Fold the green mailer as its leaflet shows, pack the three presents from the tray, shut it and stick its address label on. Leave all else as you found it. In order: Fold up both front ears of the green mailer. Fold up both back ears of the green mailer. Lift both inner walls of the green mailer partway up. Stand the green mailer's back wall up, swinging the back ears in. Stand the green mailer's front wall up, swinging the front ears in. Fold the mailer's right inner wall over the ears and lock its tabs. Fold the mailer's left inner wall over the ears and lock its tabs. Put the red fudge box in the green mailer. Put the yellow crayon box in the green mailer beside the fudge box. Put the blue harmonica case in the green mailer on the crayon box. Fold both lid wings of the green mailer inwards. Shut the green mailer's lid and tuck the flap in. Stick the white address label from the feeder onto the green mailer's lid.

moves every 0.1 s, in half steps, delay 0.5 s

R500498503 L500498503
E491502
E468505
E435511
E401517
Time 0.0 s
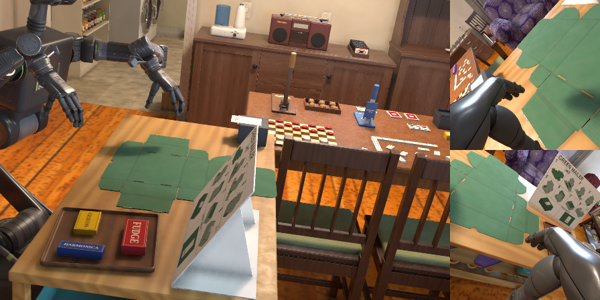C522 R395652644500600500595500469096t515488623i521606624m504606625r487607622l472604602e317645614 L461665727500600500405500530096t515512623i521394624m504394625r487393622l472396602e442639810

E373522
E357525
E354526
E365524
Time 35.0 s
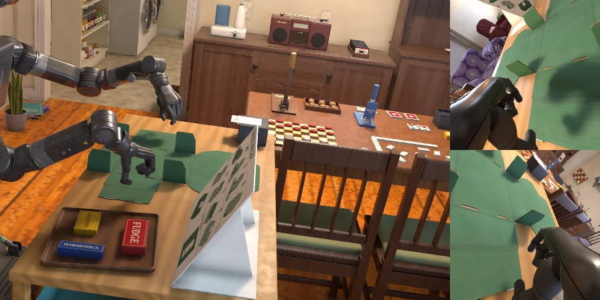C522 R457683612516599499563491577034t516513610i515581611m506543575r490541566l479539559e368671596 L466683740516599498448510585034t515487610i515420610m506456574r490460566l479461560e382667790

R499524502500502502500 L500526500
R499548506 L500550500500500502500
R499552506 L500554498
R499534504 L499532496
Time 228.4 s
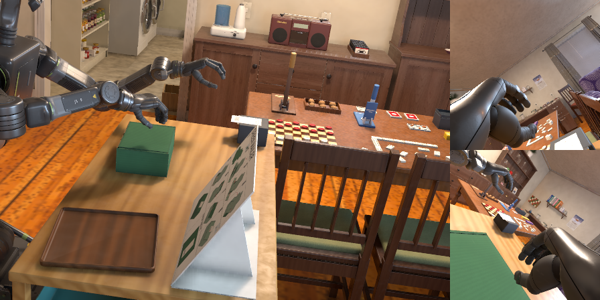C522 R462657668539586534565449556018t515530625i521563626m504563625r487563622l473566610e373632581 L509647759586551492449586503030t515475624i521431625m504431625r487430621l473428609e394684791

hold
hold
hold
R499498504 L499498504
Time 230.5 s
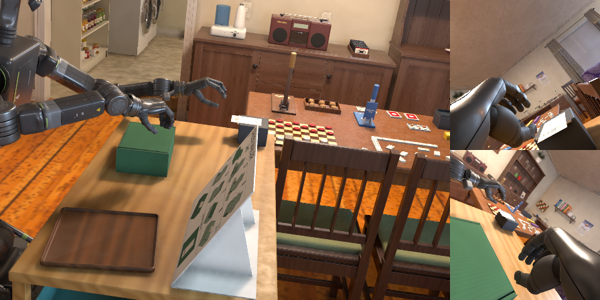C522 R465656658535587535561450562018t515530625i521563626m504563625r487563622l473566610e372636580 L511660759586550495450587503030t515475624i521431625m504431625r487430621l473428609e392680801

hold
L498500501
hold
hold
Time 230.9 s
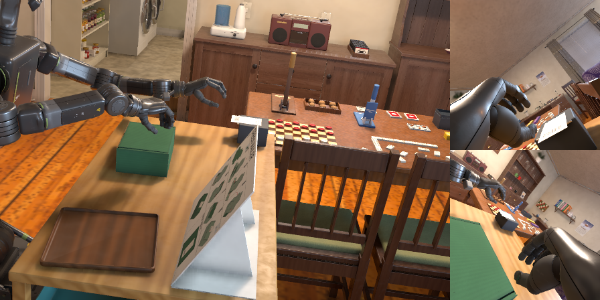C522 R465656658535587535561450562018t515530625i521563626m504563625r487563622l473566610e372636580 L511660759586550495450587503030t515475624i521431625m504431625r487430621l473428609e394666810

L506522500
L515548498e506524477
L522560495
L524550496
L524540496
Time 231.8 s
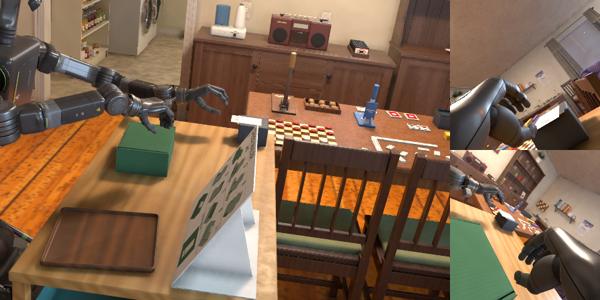C522 R465656658535587535561450562018t515530625i521563626m504563625r487563622l473566610e372636580 L514668759586550495450586503030t515475624i521431625m504431625r487430621l473428609e394669807

L532500498
L518500501
hold
L498496501
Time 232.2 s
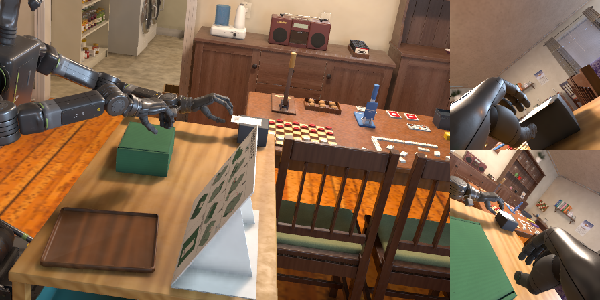C522 R465656658535587535561450562018t515530625i521563626m504563625r487563622l473566610e372636580 L521675758586550494450586503030t515475624i521431625m504431625r487430621l473428609e398673798

hold
Lt500498500i500503500m500503500r500502500l500503500
Lt500495500i500505500m500505500r500504500l500505500
Li500505500m500505500
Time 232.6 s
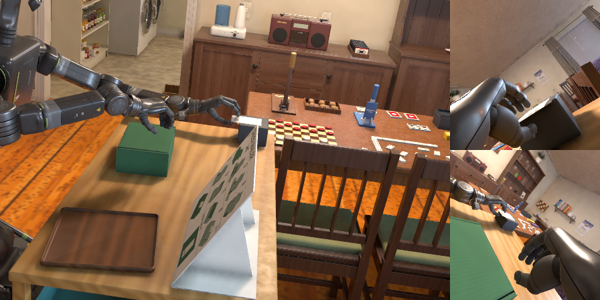C522 R465656658535587535561450562018t515530625i521563626m504563625r487563622l473566610e372636580 L526676758586550495450586503030t515475624i521431625m504431625r487430621l473428609e400672793

Lt500496500i500506500m500505500r500504500l500505500
Lt500496500i500506500m500505500r500504500l500504500
Li500506500m500505500r500504500l500505500
Lt500497500i500506500m500505500r500504500l500504500
Lt500496500i500506500m500505500r500504500l500504500
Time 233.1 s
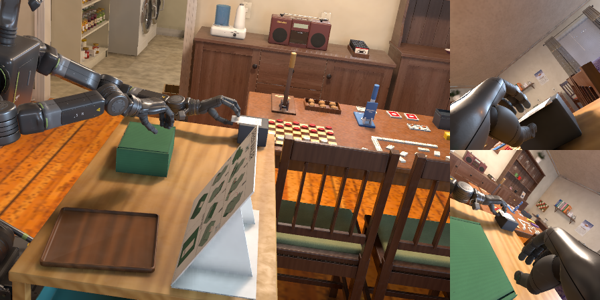C522 R465656658535587535561450562018t515530625i521563626m504563625r487563622l473566610e372636580 L526676758586550495450586503023t515472624i521434626m504434625r487433621l473432609e400672793

Li500506500m500505500r500504500l500504500
Lt500496500i500506499m500505500r500504500l500504500
Lt500496500i500501499m500505500r500504500l500504500
Lt500496500m500504500r500504500l500505500
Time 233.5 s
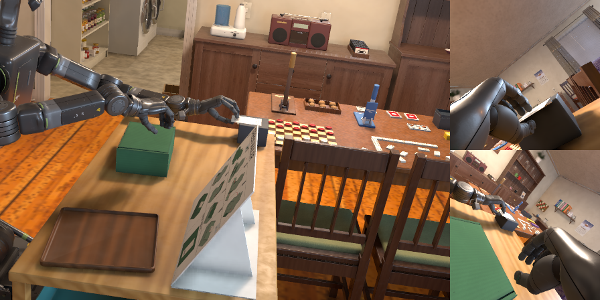C522 R465656658535587535561450562018t515530625i521563626m504563625r487563622l473566610e372636580 L526676758586550495450586503012t515468624i521441626m504440625r487438621l473437609e400672793

Lt500498499i500503499m500501499r500506500l500506500
Lt500493498i500506499m500503498r500509500l500507500
Lt501488496i499509498m500505497r500507500
Lt501487495i499509497m500506497r501502499
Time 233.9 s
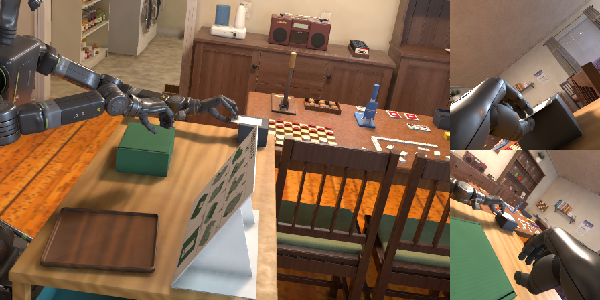C522 R465656658535587535561450562018t515530625i521563626m504563625r487563622l473566610e372636580 L526676758586550495450587503003t515464624i521446626m504446626r487443621l473442609e400672793

Lt501486495i499509497r501504498
hold
Li499510496m501505498r500502499
Lr501503499
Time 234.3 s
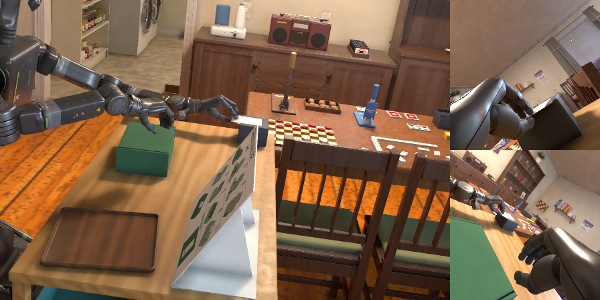C522 R465656658535587535561450562018t515530625i521563626m504563625r487563622l473566610e372636580 L526676758586550495450587503002t515463624i521447626m504446626r487449622l473448609e400672793

hold
L498500501
L498488501e504486507
L496470501e505476514
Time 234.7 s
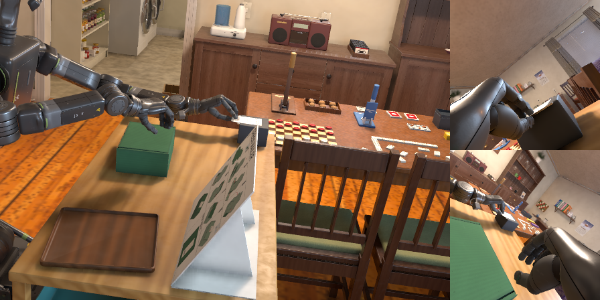C522 R465656658535587535561450562018t515530625i521563626m504563625r487563622l473566610e372636580 L526675758587550495450587503000t515462624i520448626m504447625r487450622l473451609e400672793

L489450503e504468524
L481436503
L477428502
L479428503
L479428503
L479434503
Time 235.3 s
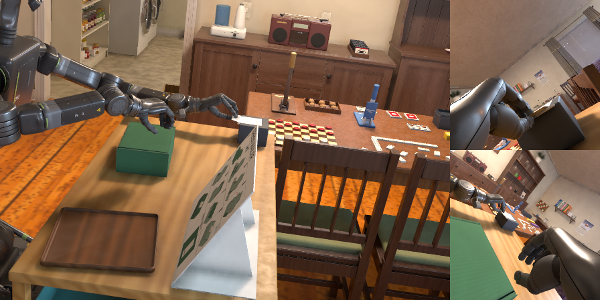C522 R466656658535587535561450562018t515530625i521563626m504563625r487563622l473566610e372636580 L526672757586550495450587503000t515460623i520449625m504449625r488451622l473451609e401669796

L485454500e500468515
hold
hold
L499500502t502490497
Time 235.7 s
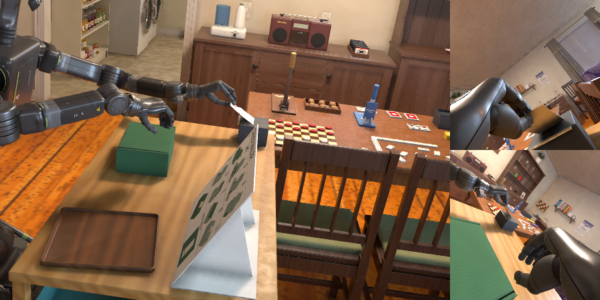C522 R465656658535587535561450562018t515530625i521563626m504563625r487563622l473566610e372636580 L522658758586550495450586503000t515460623i520449625m504449625r488453621l473451609e400661803

L495498497
L469496467
L443494435500498500500
L429494417
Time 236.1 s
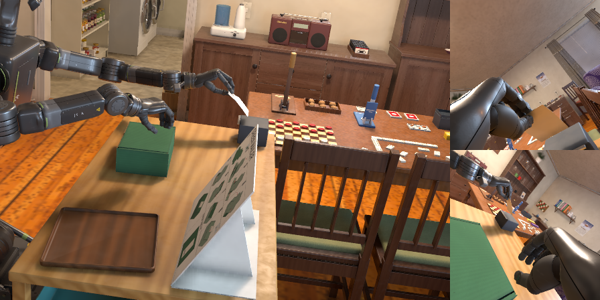C522 R465656658535587535561450562018t515530625i521563626m504563625r487563622l473566610e372636580 L520651758586550495450587503000t515460623i520449625m504449625r488453621l473451609e400657805

L429494415500498500500e508510486
L430496413500498500500e512508478
L429494415500498500500e514510471
L429494417500498500500e514512464
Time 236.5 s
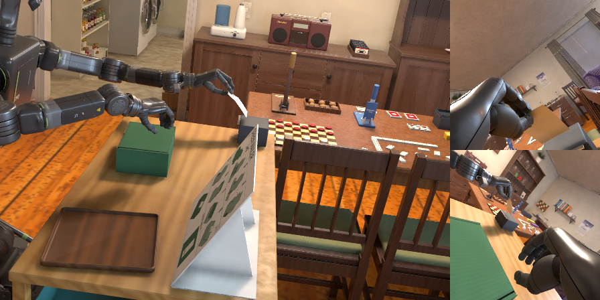C522 R465656658535587535561450562018t515530625i521563626m504563625r487563622l473566610e372636580 L516651754586550495450586503000t515460624i520449625m504449625r488453621l473451609e400658805

L429496417500498500500e518514457
L431494418500498500500e520514449
L431496416500498500500e519512443
L429494415500498500500e519510437
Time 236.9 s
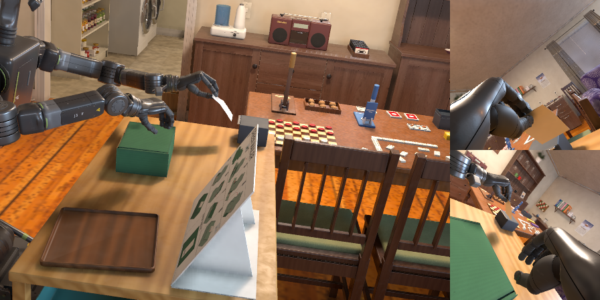C522 R465656658535587535561450562018t515530625i521563626m504563625r487563622l473566610e372636580 L502650736586550496450587502000t515460624i520449625m504449625r488453621l473451609e401660801

L429494417500498500500e518510430
L428496419e517510426
L429496417500498500500e515508419
L429494417e513506412
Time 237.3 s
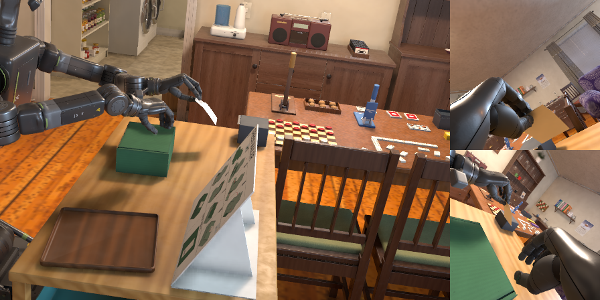C522 R465656658535587535561450562018t515530625i521563626m504563625r487563622l473566610e372636580 L487649718587550498450587501000t515460624i520449625m504449625r488453621l473451609e405663791

L429494415500498500500e507504409
L429494417500498500500e504502406
L433494424500498500500e499500411
L456496453i500510496m500502499
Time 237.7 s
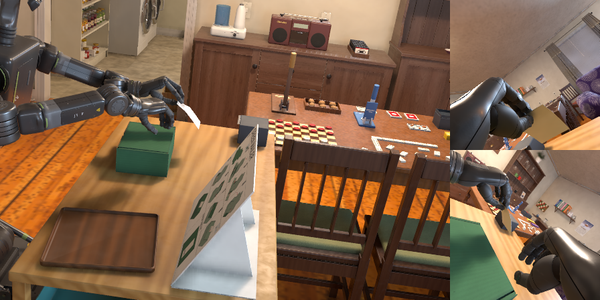C522 R465656658535587535561450562018t515530625i521563626m504563625r487563622l473566610e372636580 L473649701587550499450587501000t515460624i520449625m504449625r488453621l473451609e409665776

L484496483
hold
L499498504
L495502503
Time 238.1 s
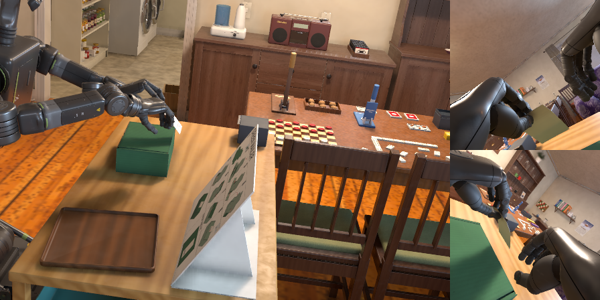C522 R465656658535587535561450562018t515530625i521563626m504563625r487563622l473566610e372636580 L458648683587550500450587500000t515460624i520449625m504449625r488453621l473451609e410666758

R498498506 L483524502
R499500512 L472546503
R497504526 L466556503
R497506534 L468550504e487526501
